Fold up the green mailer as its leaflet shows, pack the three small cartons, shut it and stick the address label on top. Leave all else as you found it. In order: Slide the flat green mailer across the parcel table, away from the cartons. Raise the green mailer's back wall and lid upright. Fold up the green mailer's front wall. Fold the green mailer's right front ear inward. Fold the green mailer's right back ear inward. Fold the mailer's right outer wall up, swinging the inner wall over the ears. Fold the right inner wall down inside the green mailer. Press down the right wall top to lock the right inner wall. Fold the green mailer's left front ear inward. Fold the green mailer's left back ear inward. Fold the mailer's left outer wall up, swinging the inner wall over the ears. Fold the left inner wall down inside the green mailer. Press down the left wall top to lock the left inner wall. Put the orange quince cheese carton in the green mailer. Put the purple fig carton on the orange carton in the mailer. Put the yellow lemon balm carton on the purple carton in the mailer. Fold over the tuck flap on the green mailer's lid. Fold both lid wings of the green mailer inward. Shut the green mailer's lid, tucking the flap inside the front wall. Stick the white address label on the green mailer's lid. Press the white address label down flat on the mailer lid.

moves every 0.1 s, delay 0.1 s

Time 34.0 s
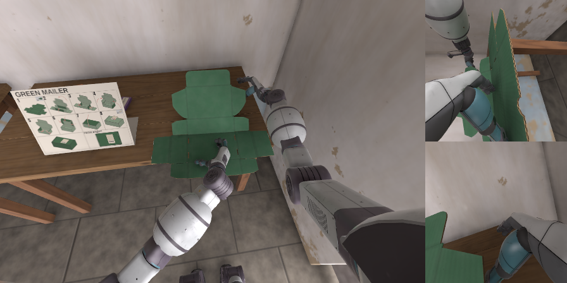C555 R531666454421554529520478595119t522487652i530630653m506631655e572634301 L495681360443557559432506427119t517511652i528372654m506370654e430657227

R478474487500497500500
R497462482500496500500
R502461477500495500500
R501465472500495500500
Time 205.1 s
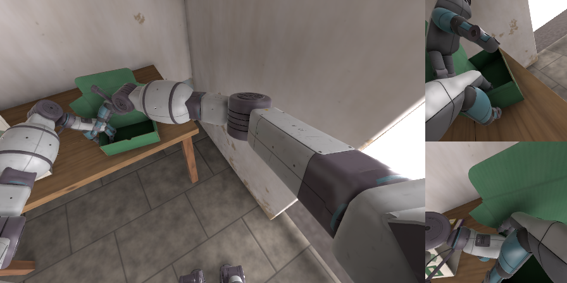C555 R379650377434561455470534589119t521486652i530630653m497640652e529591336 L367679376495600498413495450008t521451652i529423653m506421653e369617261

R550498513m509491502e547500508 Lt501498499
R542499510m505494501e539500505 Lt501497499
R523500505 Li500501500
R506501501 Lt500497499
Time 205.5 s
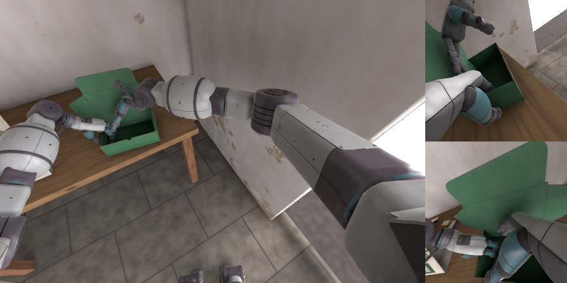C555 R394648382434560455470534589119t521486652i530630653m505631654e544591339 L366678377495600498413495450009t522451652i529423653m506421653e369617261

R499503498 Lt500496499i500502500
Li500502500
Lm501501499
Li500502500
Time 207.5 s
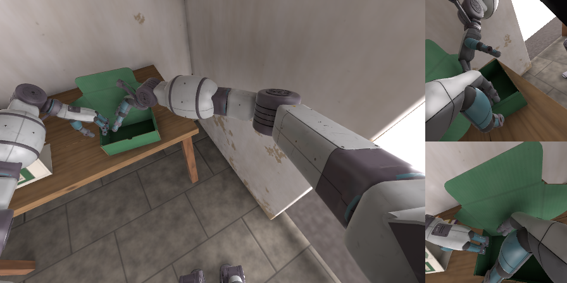C555 R395649382434560455470534589119t521486652i530630653m505630654e544591339 L366658377500600501407500463031t521468653i530416655m506417654e365611263

hold
L500501500
hold
hold
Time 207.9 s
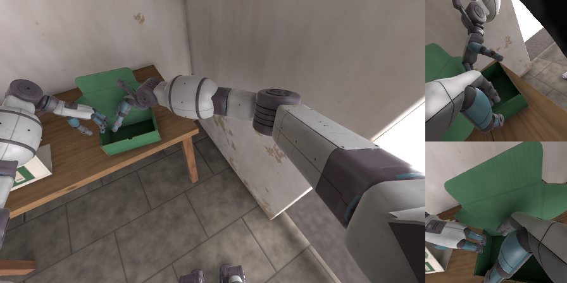C555 R395649382434560455470534589119t521486652i530630653m505630654e544591339 L366657376500600500407500463031t521468653i530416655m506417654e364610263

hold
L501500499
L501499498
hold
hold
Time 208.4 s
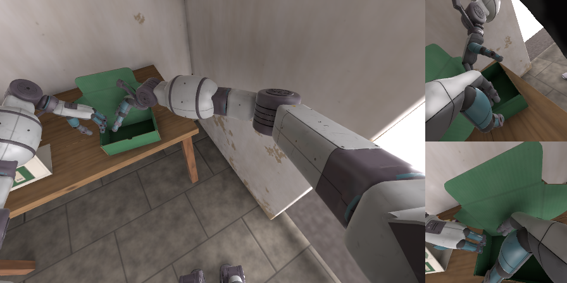C555 R395649382434560455470534589119t521486652i530630653m505630654e544591339 L366656376500600501407500463031t521468653i530416655m506417654e364610263

hold
R506491482504499494500 L491484495500498500500t500502500i500499499m500498500
R511481464507497488500 L481468491500495500500t500505500i500495499m500494500
R514471453510497485500 L474456487500493500500t500509500i500492500m500491500
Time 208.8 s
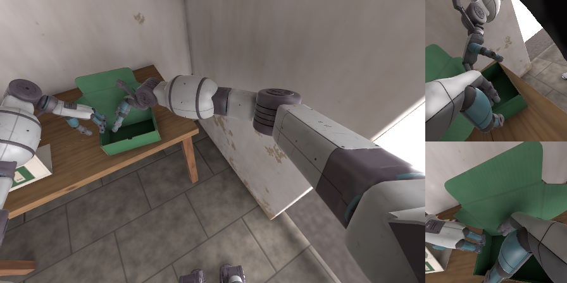C555 R396647376438565456471533590119t521486652i530630653m505630654e548587340 L364653374500600500408500461032t521468653i530416655m506416654e362608260

R514472451510496484500e507468513 L475458485499492500500t500511500i500489500m500489500
R512471453510496483500e499464513 L475459486499493500500t500512500i499489500m500489500
R510466458511496483500e491460513 L474457489500493500500t500512500i499489500m500489500
R507462461511496484500e485458512 L474458489500493500500t500512500i500489500m500489500
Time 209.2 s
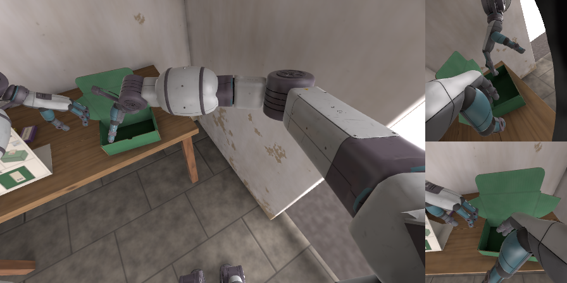C555 R402636359455582464473526593119t521486652i530630653m505630654e549574346 L354635370500600500412500452057t521481653i530403654m506403655e354602256

R507460462511496484500e480455511 L475459487500493500500t500511500i500489500m500489500
R507455465512496484500e476451509 L476457487500493500500t500511500i500488500m500489500
R508452468512496484500e474449506 L475456487500493500500t500511500i500488500m500489500
R509452472512496485500e474448504 L475458487499493500500t500512500i500489500m500489500
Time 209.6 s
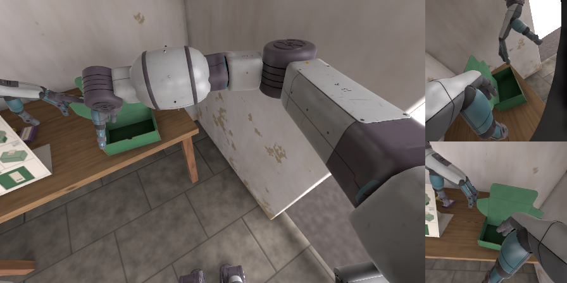C555 R406620345475594478474515595119t521486652i530630653m505630654e541556349 L344617364500600501418500443085t521494653i530389655m506389655e349595251

R510452475513496485500e475447502 L475458488500493500500t500512500i500489500m500488500
R511452477514496485500e475447499 L476458489500492500500t500511500i500489500m500488500
R511454479513496486500e477450496 L478461489500493500500t500510498i500492499m500489499
R507470486508497491500e484467496 L485475492t500509497i500492497m500490498
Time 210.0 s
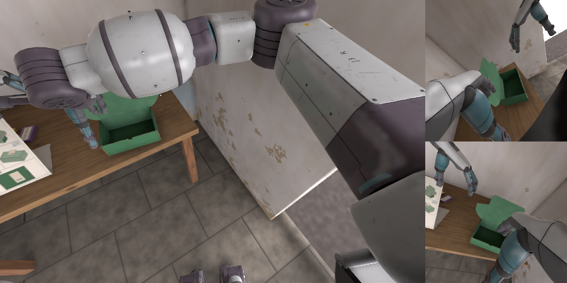C555 R411601336494600495471503596119t521486652i530630653m505630654e531536349 L334600359500600500424500435114t521509653i530374654m506375655e344587248

R503488494503499496500
Li500495498
hold
R500498501 Li500499500
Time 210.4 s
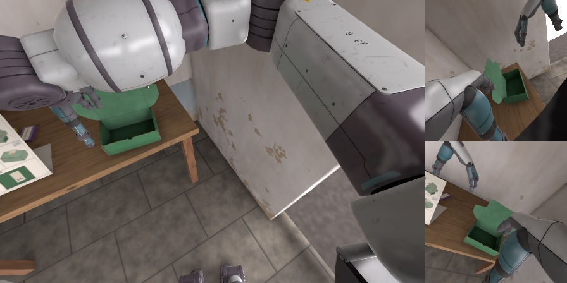C555 R413596334500600500469500595119t521486652i530630653m506630654e530532349 L331596358500600500425500434119t521516650i530367652m506367653e343586248

L500499499
R500498498
R500498498 L500498498
hold
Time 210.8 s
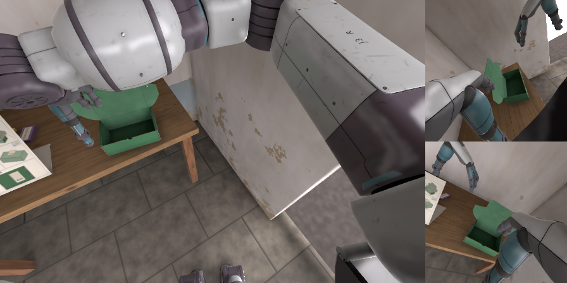C555 R413596334500600500469500595119t521486652i530630653m506630654e530532349 L331596358500600500425500434119t521516650i530367652m506367653e343586249

hold
hold
hold
L500500500
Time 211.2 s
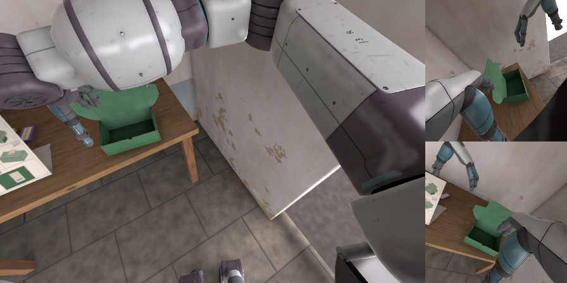C555 R413595333500600500469500595119t521486652i530630653m506630654e530532349 L331596358500600500425500434119t521516650i530367652m506367653e343586248

B500502500
B501504500
B502507500
B502509500
B502511500
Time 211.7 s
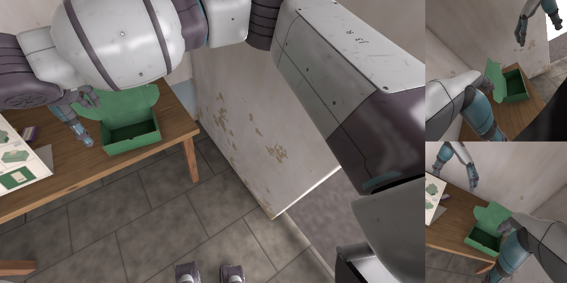C555 R413595333500600500469500595119t521486652i530630653m506630654e529532349 L331596358499600500425500434119t521516650i530367652m506367653e343586248

B503513500
B504516500
B504518500
B505520500
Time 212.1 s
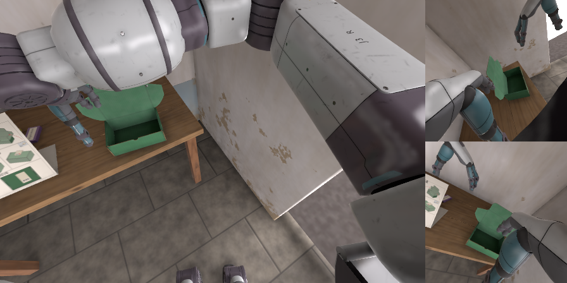C555 R413595333500600500469500595119t521486652i530630653m506630654e529532349 L331595358499600500425500434119t521516650i530367652m506367653e343586248

B505522500
B506524500
B506526499
B506527499
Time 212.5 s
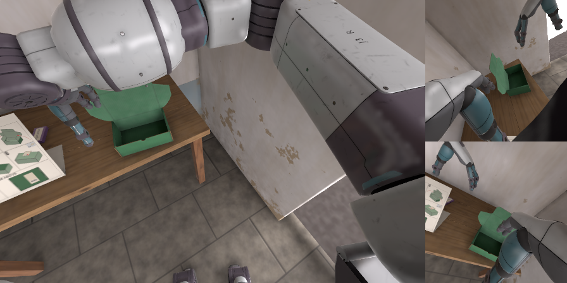C555 R413595333500600500469500595119t521486652i530630653m506630654e529532349 L331596358500600500425500434119t521516650i530367652m506367653e343586248

B507529500
B507531500
B508533500
B508535500
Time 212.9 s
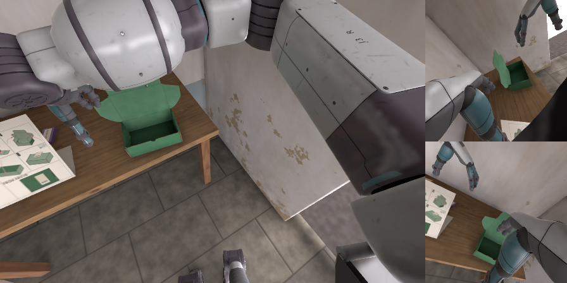C555 R413595333500600500469500595119t521486652i530630653m506630654e529532349 L331596358500600500425500434119t521516650i530367652m506367653e343586248

B508536500
B508537500
B509538500
B510539500
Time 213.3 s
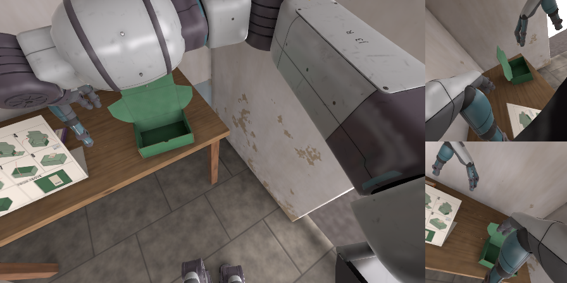C555 R413595333500600500469500595119t521486652i530630653m506630654e529532349 L331596358500600500425500434119t521516650i530367652m506367653e343586248

B510540499
B509541499
B509542500
B510543500
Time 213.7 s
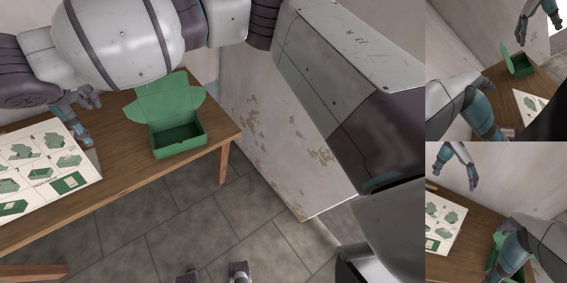C555 R413596333500600500469500595119t521486652i530630653m506630654e529532348 L331596358500600500425500434119t521516650i530367652m506367653e343586248

B510543500
B510543499
B510543500
B510543500
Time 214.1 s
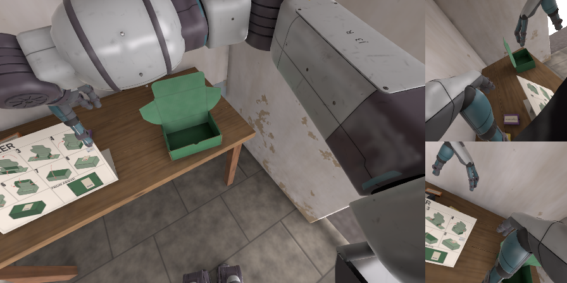C555 R413596333500600500469500595119t521486652i530630653m506630654e530532349 L331596358500600500425500434119t521516650i530367652m506367653e343586248

B510543500
B510543499
B510543500
B510543500
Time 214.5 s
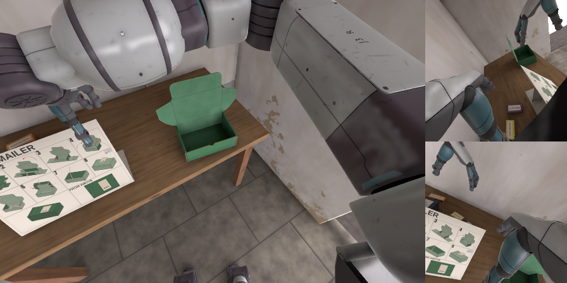C555 R413595333500600500469500595119t521486652i530630653m506630654e532532349 L331596358500600500425500434119t521516650i530367652m506367653e345586248

B510542500
B510541499
B509540500
B509540500
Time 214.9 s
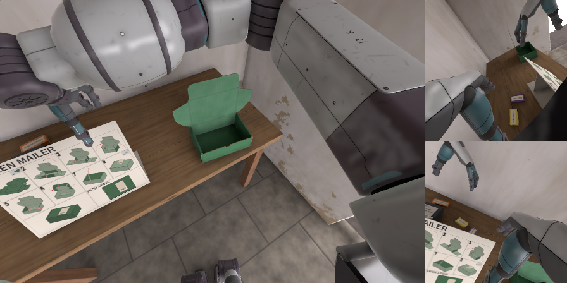C555 R413596333500600500469500595119t521486652i530630653m506630654e532532348 L331596358500600500425500434119t521516650i530367652m506367653e345586248

B509539500
B509537499
B508536500
B508534500
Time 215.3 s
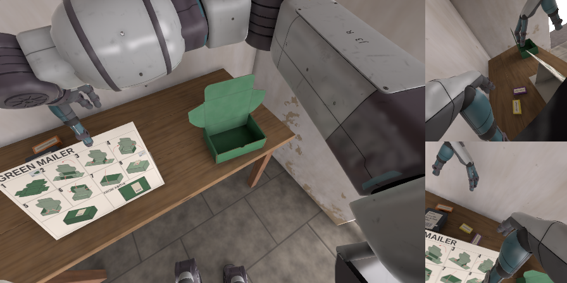C555 R413596333500600500469500595119t521486652i530630653m506630654e530532349 L331596358500600500425500434119t521516650i530367652m506367653e343586248

B508533500
B508531499
B507530500
B506528500
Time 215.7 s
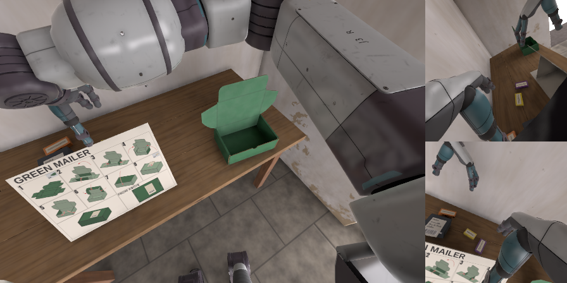C555 R413595333500600500469500595119t521486652i530630653m506630654e530532349 L331596358500600500425500434119t521516650i530367652m506367653e343586248

B506526500
B506524500
B505523500
B504521500
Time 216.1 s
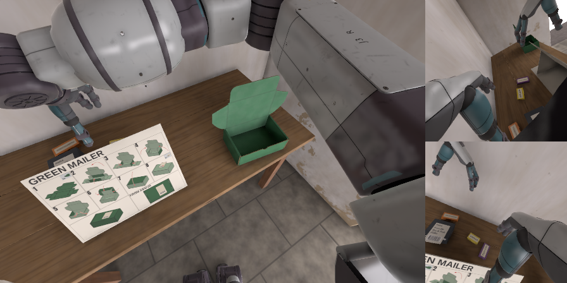C555 R413595333500600500469500595119t521486652i530630653m506630654e530532349 L331596358500600500425500434119t521516650i530367652m506367653e343586248

B504518499
B504515500
B503513500
B503512500
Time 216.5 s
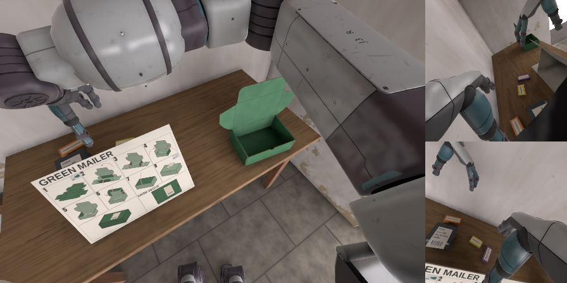C555 R413596333500600500469500595119t521486652i530630653m506630654e530532349 L331596358500600500425500434119t521516650i530367652m506367653e343586248

B502509500
B502507500
B501504500
hold
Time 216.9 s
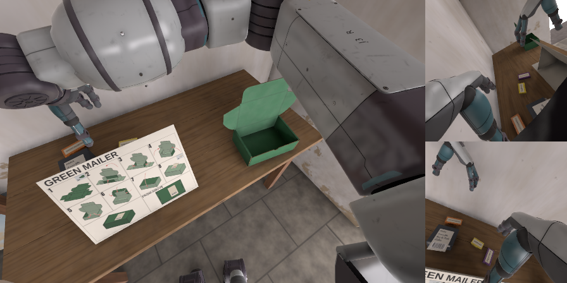C555 R413596333500600500469500595119t521486652i530630653m506630654e530532349 L331596358500600500425500434119t521516650i530367652m506367653e343586248

hold
hold
hold
hold
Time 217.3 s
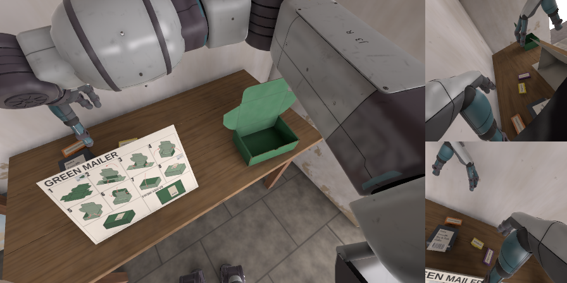C555 R413595333500600500469500595119t521486652i530630653m506630654e529532349 L331596358500600500425500434119t521516650i530367652m506367653e343586248

hold
R517499511 L499518507t500504498i500497498m500497498
R536497522 L499536514500499500500t500505497i500496497m500495497
R548497529e554497507 L501549519m500496498
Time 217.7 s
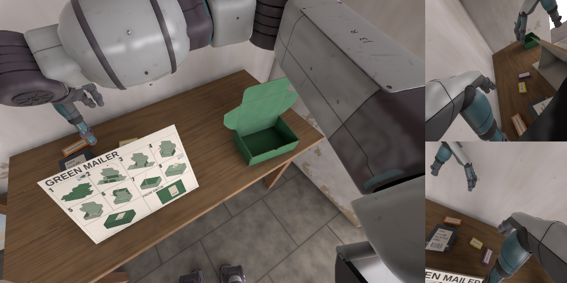C555 R420595338500600500469500595119t521486652i530630653m506630654e538532351 L331603361500600500425500433119t521519649i530365650m506364651e345588250

R549498530e555496504 L501547521500499500500
R548498530e555496501 L499548520i500499500
R547499528e555499499 L498549518500499500500
R546500528e554500497 L498550515
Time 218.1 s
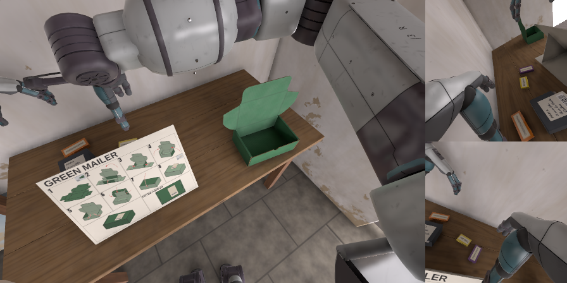C555 R438594349499600500469500595119t521486652i530630653m506630654e560531351 L330622368501600500426501433119t521521647i530363649m506362650e349594255

R547501529e553501494 L498550512500499501500
R547502529e553501492 L500551508
R548503529e552502489 L500551504
R548502528e551502487 L501550501
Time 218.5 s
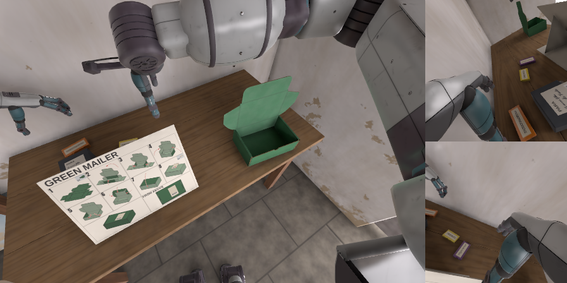C555 R458595361500600500469500595119t521486652i530630653m506630654e582532348 L330643372501600499427500432119t521521647i530363649m506362650e354600258

R547501528e549501485 L500544500
R547501528e547501484 L500528499
R547501529e545502482
R547500529e543502481 L499499500
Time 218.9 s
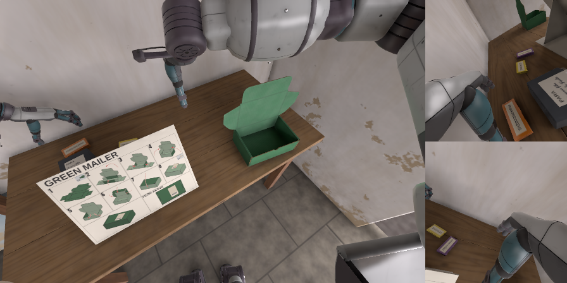C555 R479595374500600500469500595119t521486652i530630653m506630654e602532341 L330655372500600500427500432119t521521647i530363649m506362650e357604258

R543500526e537501481
R528502516
hold
hold
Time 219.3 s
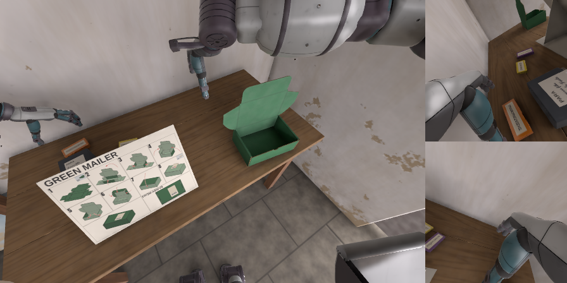C555 R489595380499600500469500595119t521486652i530630653m506630654e612533336 L330655372500600500427500432119t521521647i530363649m506362650e356604258

R497501499500500499500
R499500500
hold
L501499501
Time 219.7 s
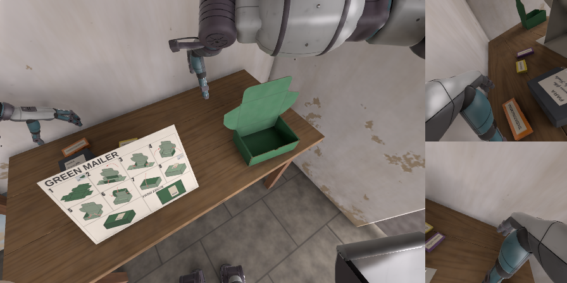C555 R489596380500600500469500595119t521486652i530630653m506630654e612533336 L330655372500600500427500432119t521521647i530363649m506362650e357604258

L501499502
L501500501
hold
hold
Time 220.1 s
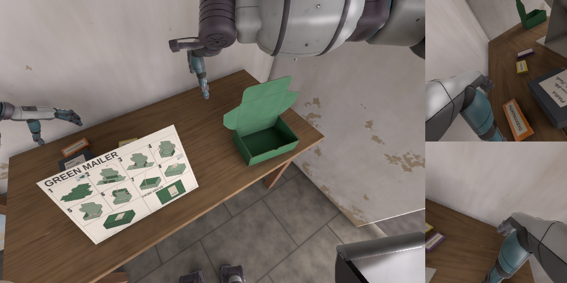C555 R489596380500600500469500595119t521486652i530630653m506630654e612533336 L330655372500600500427500432119t521521647i530363649m506362650e357604258

hold
Le496496498
Le490488495
Le485482492
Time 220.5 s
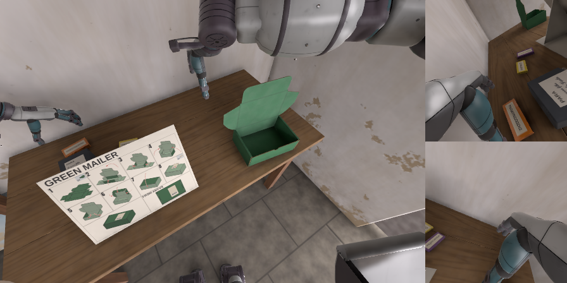C555 R489596379500600500469500595119t521486652i530630653m506630654e612533336 L330655372500600500427500432119t521521647i530363649m506362650e355602257

Le484479493
Le485479494
Le486479495
L500499501e487478496
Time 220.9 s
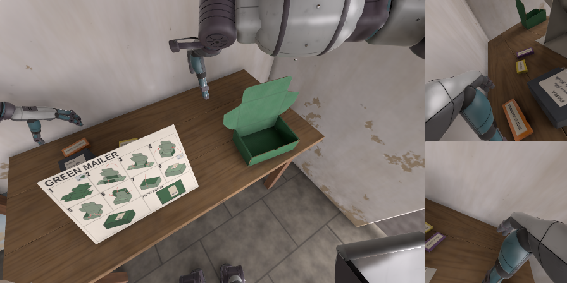C555 R489596380500600500469500595119t521486652i530630653m506630654e612533336 L330655372500600500427499432119t521521647i530363649m506362650e349593255

Le488479497
Le489479497
Le490479498
Le491480499
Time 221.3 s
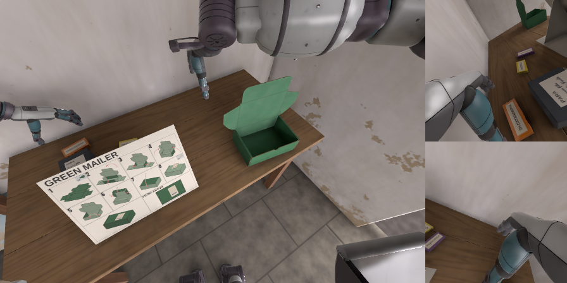C555 R489596379500600500469500595119t521486652i530630653m506630654e612533336 L330655372500600500427500432119t521521647i530363649m506362650e344584254

Le492480500
Le493481501
Le494481501
Le495481502
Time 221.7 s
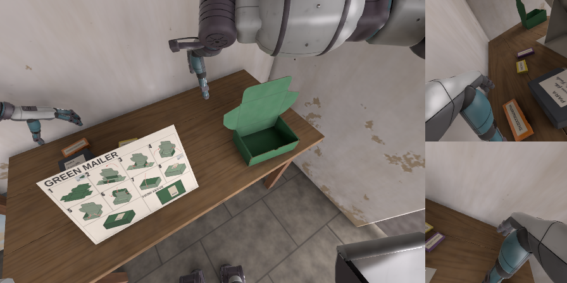C555 R489596379500600500469500595119t521486652i530630653m506630654e612533336 L330655372500600500427500432119t521521647i530363649m506362650e341576255

Le495481503
L500499500e496482503
Le496483503
Le497483504
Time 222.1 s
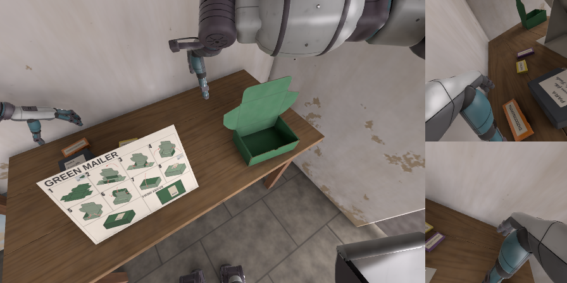C555 R489596379500600500469500595119t521486652i530630653m506630654e612533336 L330655372500600500427500432119t521521647i530363649m506362650e339569256

Le498483505
Le498483505
Le498484506
L500501500e499484506
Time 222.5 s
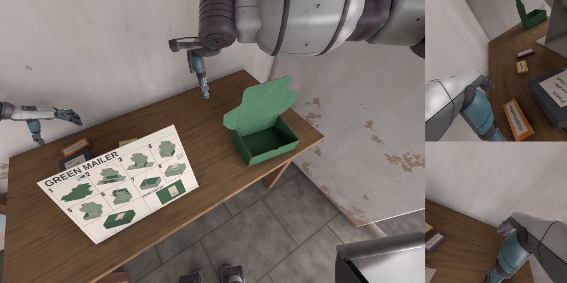C555 R489596379500600500469500595119t521486652i530630653m506630654e612533336 L330655372500600500427500432119t521521647i530363649m506362650e339562258

Le500484506
L499499500
hold
hold
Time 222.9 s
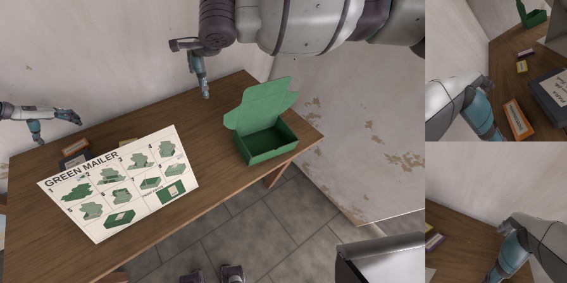C555 R489596380500600500469500595119t521486652i530630653m506630654e612533336 L330656372500600500427500432119t521521647i530363649m506362650e338559260

L500499501
hold
hold
Re500513500
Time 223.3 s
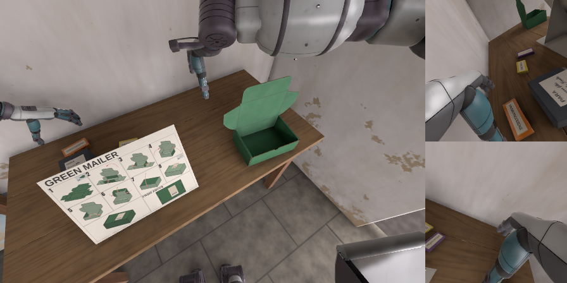C555 R489596380500600500469500595119t521486652i530630653m506630654e612533336 L330655372500600500427500432119t521521647i530363649m506362650e339559260

Re501527500
Re500535500
Re499536500
Re498536499
